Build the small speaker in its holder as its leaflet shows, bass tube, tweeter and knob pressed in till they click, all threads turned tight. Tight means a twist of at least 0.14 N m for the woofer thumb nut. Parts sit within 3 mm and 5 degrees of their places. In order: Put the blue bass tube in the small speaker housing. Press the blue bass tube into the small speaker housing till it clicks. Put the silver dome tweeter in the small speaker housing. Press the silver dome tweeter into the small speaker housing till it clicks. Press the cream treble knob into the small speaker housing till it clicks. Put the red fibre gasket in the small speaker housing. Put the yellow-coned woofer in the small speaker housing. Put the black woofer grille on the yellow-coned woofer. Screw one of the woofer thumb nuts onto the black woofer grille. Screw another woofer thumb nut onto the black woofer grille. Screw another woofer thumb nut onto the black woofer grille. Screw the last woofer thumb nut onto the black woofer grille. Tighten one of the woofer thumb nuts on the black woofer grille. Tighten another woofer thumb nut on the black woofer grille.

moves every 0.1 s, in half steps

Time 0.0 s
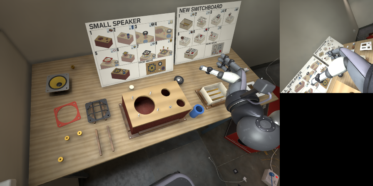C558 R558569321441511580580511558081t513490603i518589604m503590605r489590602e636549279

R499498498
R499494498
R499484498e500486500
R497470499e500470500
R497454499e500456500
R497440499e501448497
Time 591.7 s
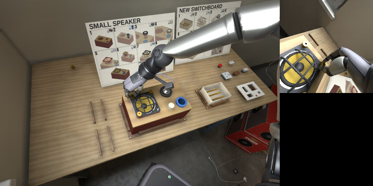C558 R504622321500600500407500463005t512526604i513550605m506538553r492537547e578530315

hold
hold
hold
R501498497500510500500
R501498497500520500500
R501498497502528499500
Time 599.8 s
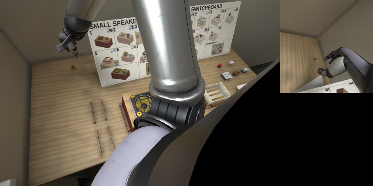C558 R440606361500600499421501561019t513518604i513561605m506536562r492534555e500510312

R419514592502530499500
R421538586503530501500
R429566575503532501500
R448594555501532502500
R466614536503532501500
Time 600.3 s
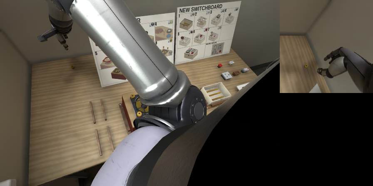C558 R425615378501600499436501577019t513518604i513561605m506536562r492534555e478528312

R483622517503530501500
R493622505503528501500
R499604498503522501500
R501582497501516502500
R501550497501510502500
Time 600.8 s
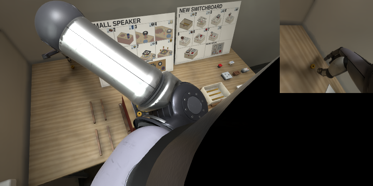C558 R423638380500600500450500587019t513518604i513561605m506536562r492534555e467546313

hold
hold
hold
hold
hold
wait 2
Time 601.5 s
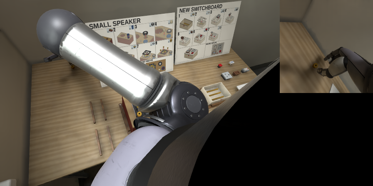C558 R423641380500600500452500588019t513518604i513561605m506536562r492534555e466549313

R500516500
R499534503
R497550503501500497500
R497552503
R497546499
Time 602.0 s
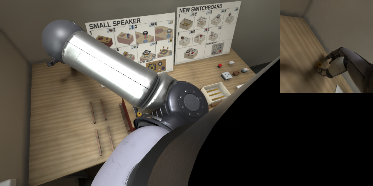C558 R422649381501600500452500588019t513518604i513561605m506536562r492534555e465555314

R499534498
R501520497
hold
hold
hold
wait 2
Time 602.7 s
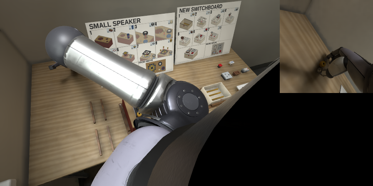C558 R422653381501600500452500588019t513518604i513561605m506536562r492534555e465559315

hold
hold
R499498498
R497498499
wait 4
R503496497
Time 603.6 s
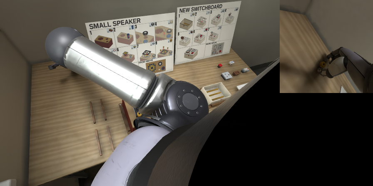C558 R422653381501600500452500588019t513518604i513561605m506536562r492534555e465560314

hold
hold
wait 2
Rt500505500i500495500
hold
Ri500495500
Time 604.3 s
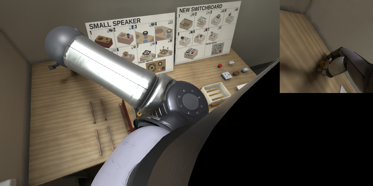C558 R422653381501600500452500588014t513521604i513557605m506536562r492534555e465559315

Rt500504500i500495500
Rt500504500i500495500
hold
Rt499500500
Rt500504499i501494498m499500499
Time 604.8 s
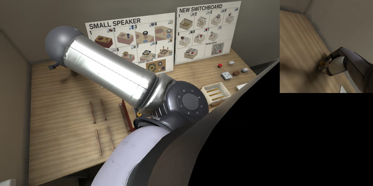C558 R422653381501600500452500588008t513524604i513553606m506536562r492534555e465559315

Rt501508498i502490497m500500497r500500497
Rt501511497i502489496
Ri501491497m500500497
Rt501512497i501490497m500500497r500500498
Rr500500498
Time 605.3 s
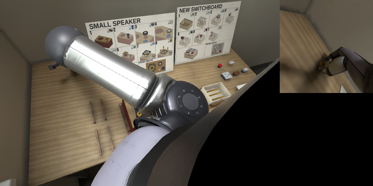C558 R422653381501600500452500588006t513525604i513550605m505537558r492534552e465559315

Rt501511497m500500497r500500498
hold
Rm500500497r500500498
R499496498
R499484498
R499468498500498500500t501509497i502490497m500501499r500501498
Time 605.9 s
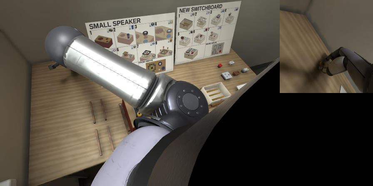C558 R422652381501600500452500588006t513526604i513551605m506537554r492534549e465559314

R501442497500492500500
R502422499500482500500m500501499
R502406499500470500500t501510497r500501499
R501398497498460501500
R501394496498454501500i501489496
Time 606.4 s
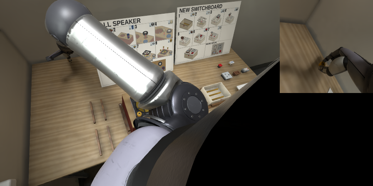C558 R422638381501600500441500580006t513526604i514551605m506538553r492536547e471545319

R501394496498452501500
R502394493501450502500
R504396488500450500500e568438524
R506398476500450500500e568440516
R512406462500450500500e567442508
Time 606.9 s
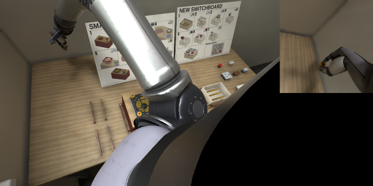C558 R423617380501600500417500555006t513525604i513550605m506538553r492536547e486530325

R517420443500450500500e570444504
R524436427500450500500e573448501
R530454414498450501500e571456502
R532472407498450501500
R533484403498450501500
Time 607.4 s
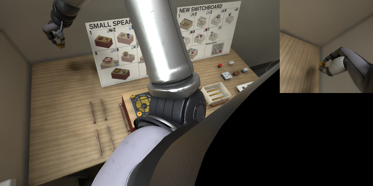C558 R428604366500600500403500523006t513525604i513550605m506538553r492536547e501520326

R534492400500450500500
R534496400500450500500
R533498398500450500500
R534498400497450499500
R534498400497450499500
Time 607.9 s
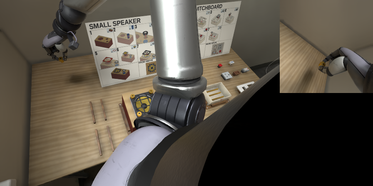C558 R435604346500600500401500487006t513525604i513550605m506538553r492536547e513516328

R533498403499450498500
R531498405500452500500
R527500418500462500500
R522500432500474500500t502511497i502490497
R514500457
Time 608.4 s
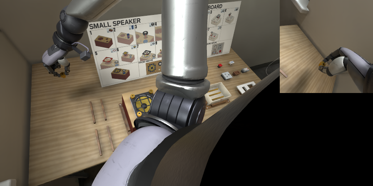C558 R441604329500600500409500459006t513525604i513550605m506538553r492536547e519515328

R506498476
R503498490497498499500
hold
hold
R499500498500500500500
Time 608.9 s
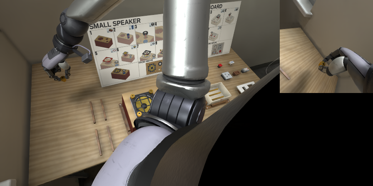C558 R442604326500600499410500456006t514526604i514551606m506538553r492536547e519515328

B498499500
B491496500
B481492500
B471488499
B463484499
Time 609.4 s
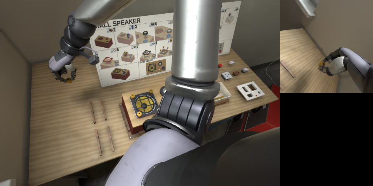C558 R449604324500600499410500456006t514526604i514551606m506538553r492536547e528515326

B455481499
B448479500
B443477499
B440475499
B439474499
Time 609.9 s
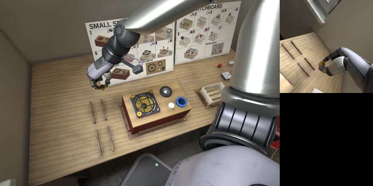C558 R481604318500600500410500456006t514526604i514551606m506538553r492536547e558515320

B438474499
B440475499
B443476499
B448478499
B453481499
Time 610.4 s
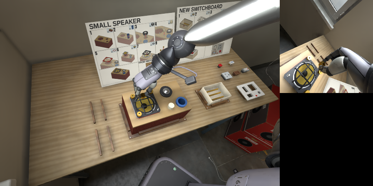C558 R515603312500600500410500457006t514526604i514551606m506538553r492536547e592515313

B461484500
B470487500
B479491500
B489495499
hold
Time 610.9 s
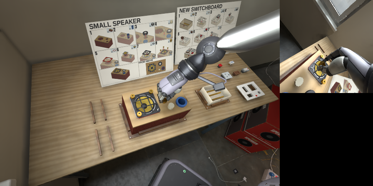C558 R531603309500600500410500457006t514526604i514551606m506538553r492536547e608515310

hold
R496500499
hold
hold
hold
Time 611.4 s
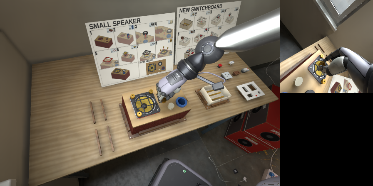C558 R531604309500600500410500457006t514526604i514551606m506538553r492536547e608515310

hold
hold
R497524499
R496548499
R494566500
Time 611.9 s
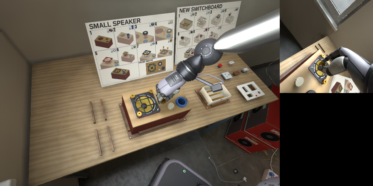C558 R530607309500600499410500457006t514526604i514551606m506538553r492536547e607516312

R494566500
R495546498
R499524496
hold
hold
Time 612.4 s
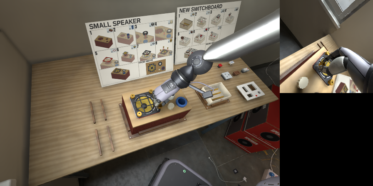C558 R530616309500600500410500457006t514526604i514551606m506538553r492536547e603521316

hold
hold
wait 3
R499508498
R500514500
R500514500
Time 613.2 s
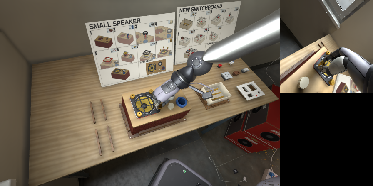C558 R530617309500600500410500457006t514526604i514551606m506538553r492536547e603522317

hold
R499502498
hold
hold
R499500498
R499504498
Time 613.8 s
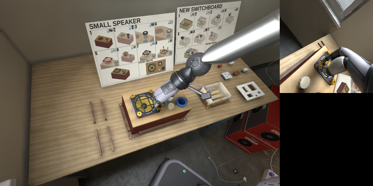C558 R530618310500600499410500457006t514526604i514551606m506538553r492536547e603523318

R499506498
R499508498
R499508498
R499510496
R499510496
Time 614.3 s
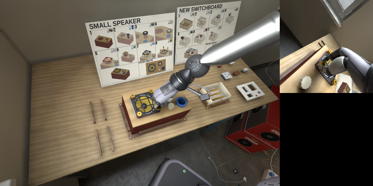C558 R530620310500600500410500457006t514526604i514551606m506538553r492536547e602524319

R499510498
R499506498
hold
hold
R499500498502500499500
R499500498502506499500i501488496
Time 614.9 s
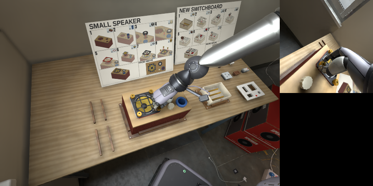C558 R530621310500600500410500457006t514526604i514551606m506538553r492536547e602525319

R499500498502542499500
R501500497502582499500
R501500497502612499500
R501500497502626499500e453454436
R501500497502630499500t502510497i502490496
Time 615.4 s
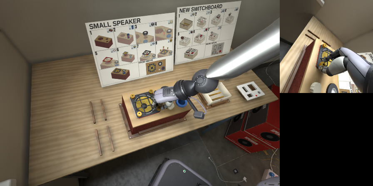C558 R529621310500600500402500518006t513525604i513550605m506538553r492536547e598518312

R503500497502632499500i501491497
R503500497502632499500
R502500495502632499500t503514496i502488496e410484394
R501500496502632499500t502516495i502486494
R501500496500632500500i502485495
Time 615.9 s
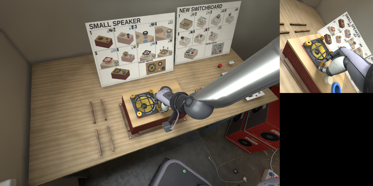C558 R530621310501600500456500590006t514525604i513550605m506538553r492536547e581513293

R500500494500632500500
R500500494500632500500t502517495
R499502492498632501500t502514496i502488495
R499502492497624499500t502510498i502491497
R498502490497590499500t502507498i501493498
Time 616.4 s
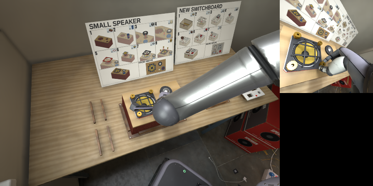C558 R530621310500600500544500590006t513526604i513551606m506538553r492536547e570520289

R497500492t502505499i501494499m500500501r500500501
Rt501504499i500495498m500500502r500500502
R498500494500506500500t501502499m500499503r500499503
Rt500501500i500495499m500499503r500499503
Rt500502499i501493498m500499503r500499503
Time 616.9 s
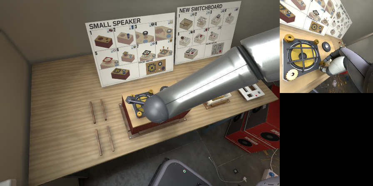C558 R530621309501600500557500582006t514526604i513553606m506537556r492535550e568523290

Rt500501500i501496499m500500501r500500501
Rt500501500i500500499m500500499r500501498
R497498499498474501500t500499500i500502500
R497498499498432501500t500497500i499503500
R500498500501392502500t500496500m500501499e538458488
R501498497501370502500t500498500
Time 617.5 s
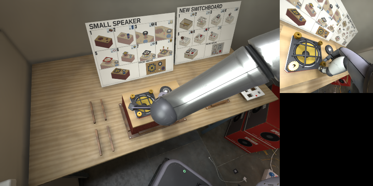C558 R529621310501600500531500595010t514524604i512556606m506537555r492536549e571520290

R501498497500360500500i500502500m500500502r500499503
R501498496499358498500t499500500i500501500m500501503r500499504
R501500496499358498500t499499500m499499506r500499505
R502500495499358498500r500499504
R498500494498358501500
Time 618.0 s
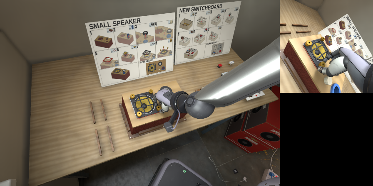C558 R529621310501600500437500578012t513522604i512557606m505536560r492534554e583513294

R501502496500358500500m500500502
R501500497500358500500r500500501
R502500499501358502500
R502500499501356502500
R503502501501356502500e535568572
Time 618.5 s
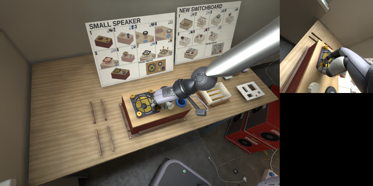C558 R529621309500600500401500487012t513522604i513556606m505536562r492534555e600521315

R501500502502358499500
R501498502500358500500
R500498500500358500500
R502498499500358500500
R502500499500358500500
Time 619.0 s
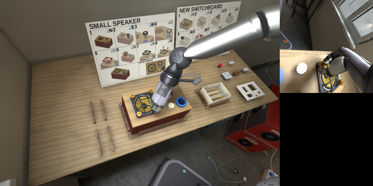C558 R529621309499600501459501409012t513522604i512557606m505536562r492534555e595534323

R501500497499358498500
R501498496499360498500
R501498496499360498500
R501498496499384498500
R501498496499426498500
